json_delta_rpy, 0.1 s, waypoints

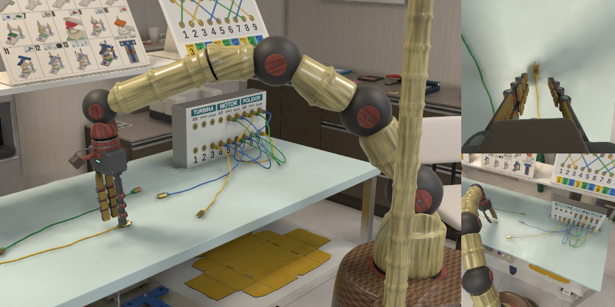R 620 400 863, 0 -9 -100, -99 14 -1, 44. Base. Camera -499 1280 1467, 62 -73 -30, -76 -65 0

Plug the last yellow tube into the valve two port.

{"arm": {"position": {"x": 0.2, "y": 0.3, "z": 0.7}, "rotation": {"roll": -0.2, "pitch": 0.2, "yaw": 0.3}}, "base": {"forward": 0.2, "left": -0.7, "turn_left": 0.0}}
